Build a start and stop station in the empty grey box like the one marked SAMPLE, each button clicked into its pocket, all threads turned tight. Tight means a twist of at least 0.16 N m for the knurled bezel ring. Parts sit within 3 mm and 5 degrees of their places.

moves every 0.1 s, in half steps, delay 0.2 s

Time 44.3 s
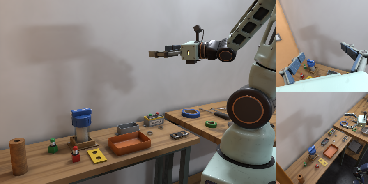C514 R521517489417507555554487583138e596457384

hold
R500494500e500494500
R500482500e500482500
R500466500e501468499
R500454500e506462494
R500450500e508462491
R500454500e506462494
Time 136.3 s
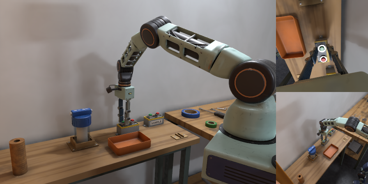C514 R484608524500600500423500564038e516498452

R500500500500392500500
R500500500500392500500
R500500500500390500500
R500500500500394500500
R500500500500392500500
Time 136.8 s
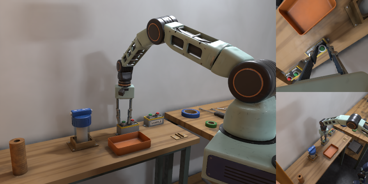C514 R484608524500600500410500457038e522496456

R500500500500392500500
R500500500500392500500
R499500499501392501500
R500500500501392501500
R500500500500392500500
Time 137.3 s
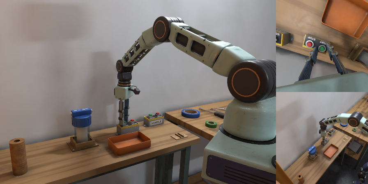C514 R484608524500600500481500402038e528495461

R500500500500390500500
R500500500500392500500
R501500499501392499500
R500500500501392501500
R500500500500390500500e516504510
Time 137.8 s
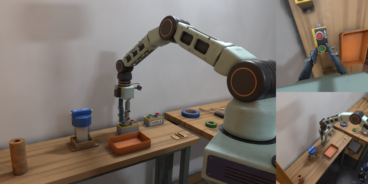C514 R484608524500600500581500441038e534496465

R500500500500394500500
R499500499501392501500
R501500501501392501500
R500500500500402500500
R499500501500438500500
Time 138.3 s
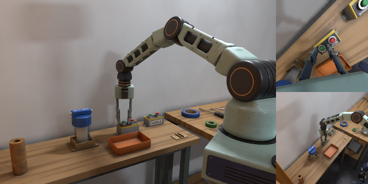C514 R484608524499600500593500538038e539497468

hold
hold
hold
hold
R501500499501500499500
R501500499501500499483
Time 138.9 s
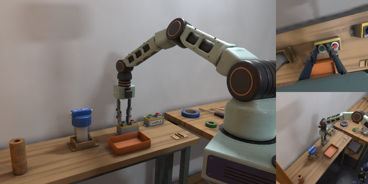C514 R484608524499600500584501554038e541498469

hold
hold
hold
hold
hold
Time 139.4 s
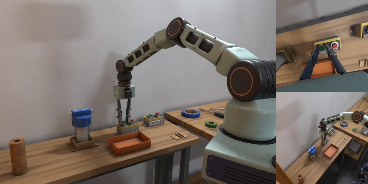C514 R484608524500600500584500554030e540498469

R500500500500508500500
R500500500500546500500
R500500500500586500500
R500500500500606500500
R500500500500608500500
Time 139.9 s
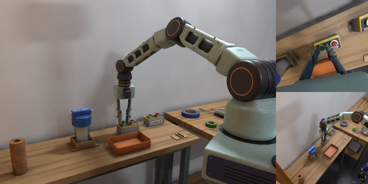C514 R484608523500600500597500523030e539497468

R500500500500606500500
R500502500500610500500
R500502500499608499500
R500502500499608499500
R500502500501608499500
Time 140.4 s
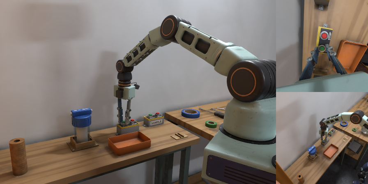C514 R484608523500600500563500422030e533496464

R501502499501610499500
R501502501500608500500
R501502501500608500500
R501502501500608500500
R501502501501610499500
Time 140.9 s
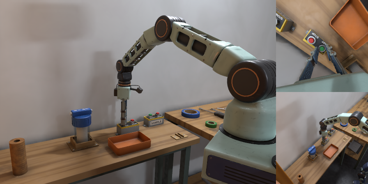C514 R484608523500600500475500403030e527495460

R501502501500608497500
R503502500499608499500
R503502500500608500500
R503502500501608499500
R503502500500608497500
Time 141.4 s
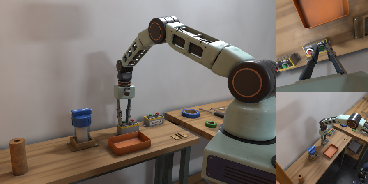C514 R484608524499600500402499482030e522496456

R503502500500608497500
R503502500500610497500
R501502499501608499500
R501502499500606500500
R501502499500608500500
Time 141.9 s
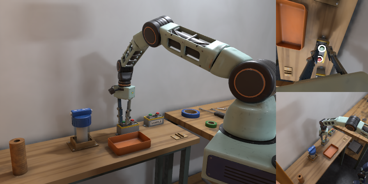C514 R484608524500600500426500568030e516498452

R500502500499608499500
R500502500499608499500
R500502500501608499500
R501502499501602499500
R501502501500562500500
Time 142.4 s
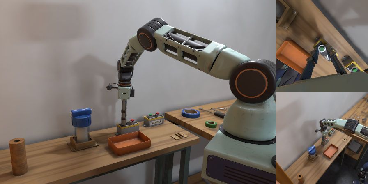C514 R484608523500600500521500598030e511501448

R501502501
hold
hold
R501502501501500499510
R501502501501500499508
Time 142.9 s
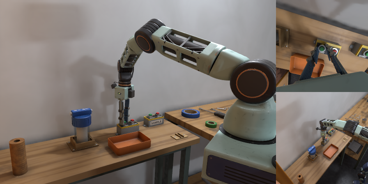C514 R484608523499600500547500588030e511502448

hold
hold
R499498499500476500500
R499498499500434500500e503496503
R500500500500406500500
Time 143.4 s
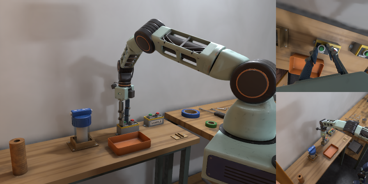C514 R484609523500600500540500591038e511501448

R499500501500396500500
R499500501500396500500
R500500500500396500500
R501500499499396499500
R500498500500394500500
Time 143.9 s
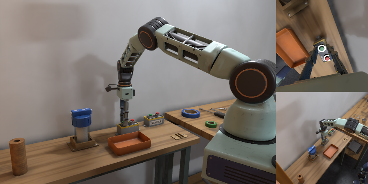C514 R484609523500600500441500581038e514499451

R497498500500396500500
R500500500500396500500
R500500500500394500500
R500500500500396500500
R500500500500396500500
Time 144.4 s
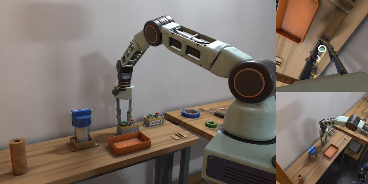C514 R484609524500600500400500495038e519496454

R500500500500396500500
R500500500499420499500
R500500500500462500500
R500502500500492500500
R501500499
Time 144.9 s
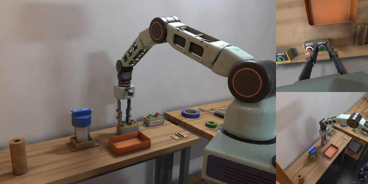C514 R484609524500600500425500434038e524496458

hold
hold
hold
R499500501
R497502500500500500483
hold
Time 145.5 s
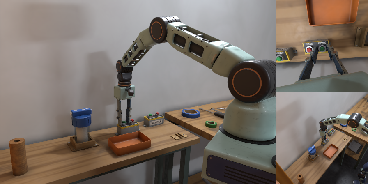C514 R484608524500600500425500434038e524496458

R500500500
hold
hold
hold
R500500500500506500500
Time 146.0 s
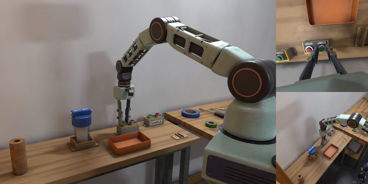C514 R484609524500600500425500434030e524496458

R500500500500542500500
R500500500500580500500
R500500500500598500500
R500500500500598500500
R500500500500598500500
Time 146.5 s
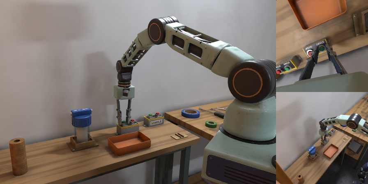C514 R484609524500600500401500487030e521496456

R500500500500600500500
R500500500500600500500
R500500500500600500500
R500500500500602500500
R500500500501592499500
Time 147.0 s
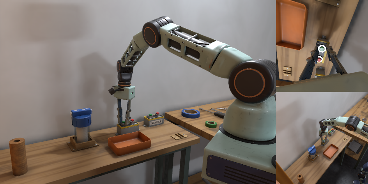C514 R484609524500600500431500573030e516498452

R500500500501560499500
R500500500500524500500
hold
hold
hold
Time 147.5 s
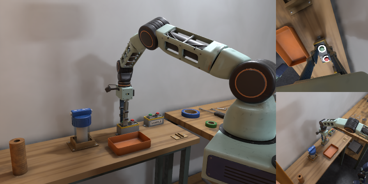C514 R484609523500600500461500592031e514499451

R501500501500546500500
R501500501500582500500
R500500500500558500500
hold
hold
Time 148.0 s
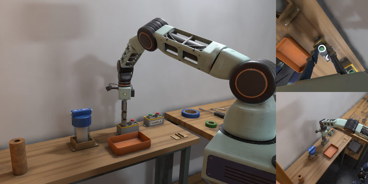C514 R484609524500600500496500600031e513501450

R500500500500504500500
hold
hold
R500500500500502500510
R500500500500502500508
hold
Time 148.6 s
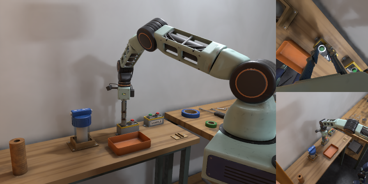C514 R484609524500600500498500600030e513501450

hold
R500494500
R500482500
R500474500500498500500
R501474501500492500500
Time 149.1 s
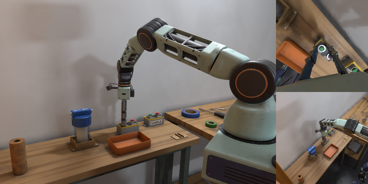C514 R484607524500600500499500600039e513499449

R501482501500478500500
R504492501500460500500e503494500
R506498503500440500500
R507498504500420500500
R509498506500406500500
